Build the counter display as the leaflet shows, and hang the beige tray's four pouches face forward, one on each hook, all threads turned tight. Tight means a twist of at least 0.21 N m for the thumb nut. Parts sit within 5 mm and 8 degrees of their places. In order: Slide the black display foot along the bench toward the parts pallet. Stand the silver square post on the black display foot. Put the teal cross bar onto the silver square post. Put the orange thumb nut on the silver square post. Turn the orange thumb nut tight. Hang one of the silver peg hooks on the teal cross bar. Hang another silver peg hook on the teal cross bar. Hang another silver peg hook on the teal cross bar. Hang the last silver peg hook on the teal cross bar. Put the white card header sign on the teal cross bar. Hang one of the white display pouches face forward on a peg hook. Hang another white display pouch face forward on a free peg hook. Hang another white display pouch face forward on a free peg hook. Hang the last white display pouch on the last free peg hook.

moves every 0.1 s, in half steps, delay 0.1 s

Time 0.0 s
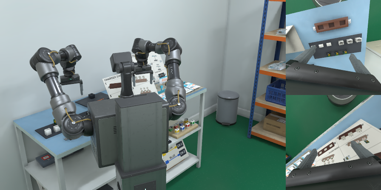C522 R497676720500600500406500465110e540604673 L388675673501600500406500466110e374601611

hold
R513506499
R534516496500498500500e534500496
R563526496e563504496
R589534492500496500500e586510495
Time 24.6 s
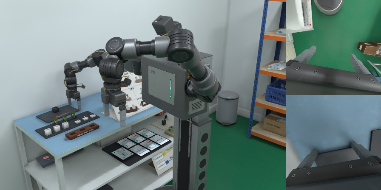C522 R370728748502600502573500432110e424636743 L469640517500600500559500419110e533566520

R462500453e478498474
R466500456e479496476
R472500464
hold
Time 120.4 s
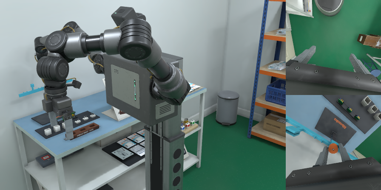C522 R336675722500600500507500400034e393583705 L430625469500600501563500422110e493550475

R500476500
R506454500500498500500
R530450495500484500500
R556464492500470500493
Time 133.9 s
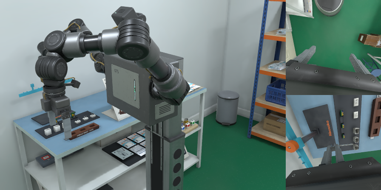C522 R345679697500600500574500433013e399581709 L429625471500600501562500421110e492550476

R417474479
R411472477
R415476478
R417476487
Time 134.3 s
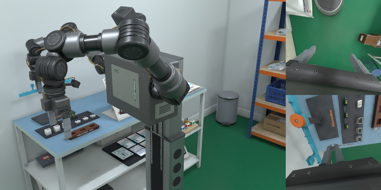C522 R328674692501600500574499433013e386585700 L428625471500600501562500421110e492550476

R417478495
R423482503
R438490507
R457494507
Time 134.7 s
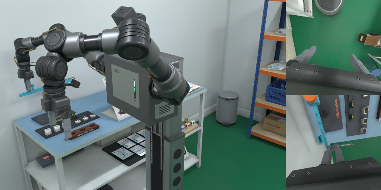C522 R313670692501600500574499433013e374584685 L428625471500600501562500421110e492550476

hold
hold
R502498500
hold
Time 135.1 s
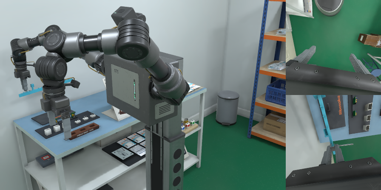C522 R311670692500600500574500433013e372584683 L428625471500600501562500421110e492550476

hold
hold
hold
hold
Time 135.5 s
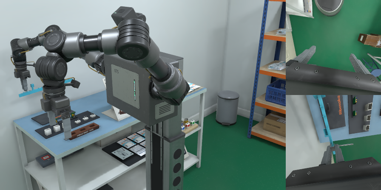C522 R310670692500600500574500433013e372584683 L428625471500600501562500421110e492550476

R500500502
R497502503500502500500
R495504505502502500500
R493506504
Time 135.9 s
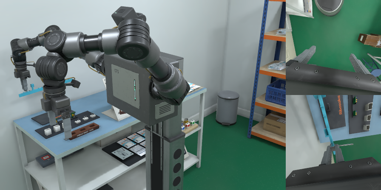C522 R310670693500600500574500432013e372585682 L428625471500600501562500421110e492550476

R495508503
R500508500
R502510500
R500510500
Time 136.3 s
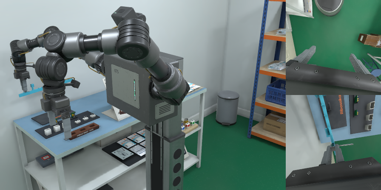C522 R309672693500600501574501432013e371586682 L428625471500600501562500421110e492550476

R500512500
R500510498
R502510500
R500510500
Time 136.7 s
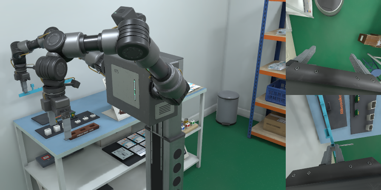C522 R309674693500600501574501432013e371587682 L428625471500600501562500421110e492550476

R500510500
R500510498
R500510498
R499510498
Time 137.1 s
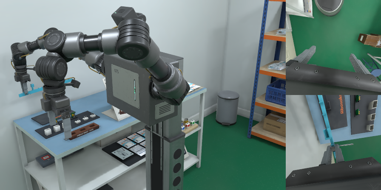C522 R309677693500600501574501432013e371588682 L428625471500600501562500421110e492550476

R498508500
hold
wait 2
R500498498500500500510
R500498498500500500507
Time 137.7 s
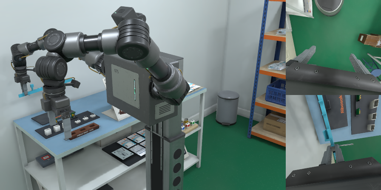C522 R309678693500600501574501432013e370589682 L428625471500600501562500421110e492550476

hold
R502500500
hold
hold
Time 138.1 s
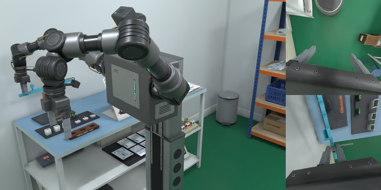C522 R309678693500600501574501432020e370589682 L428625471500600501562500421110e492550476

R500490500
R502470500
R516454494500498500500
R547452485500496500500
